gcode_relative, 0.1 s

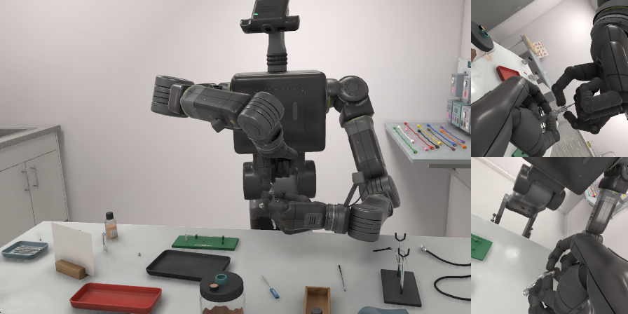R 436 -39 189, -7 -1 -100, -94 34 6, 3, tips 18 33 106, 21 56 108, 6 45 62, -10 43 56, -22 42 51. L 434 -47 173, -67 -72 18, -73 68 0, 0, tips 18 -35 106, 19 -55 108, 7 -45 63, -10 -43 56, -22 -42 51. Base. Camera 1378 -68 502, -97 -5 -24, -4 100 -4

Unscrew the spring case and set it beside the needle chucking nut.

T1 G91 G1 X1.0 Y-0.5 Z-0.3 A-0.1 B-0.2 C-12.4 S8.2
T1 M100 (index) -1.0 1.9 0.0
T1 M100 (middle) 0.0 -0.5 3.0
T1 M100 (ring) 0.1 -0.6 1.6
T1 M100 (little) -0.2 -0.5 1.0
T2 G91 G1 X0.0 Y-0.6 Z0.0
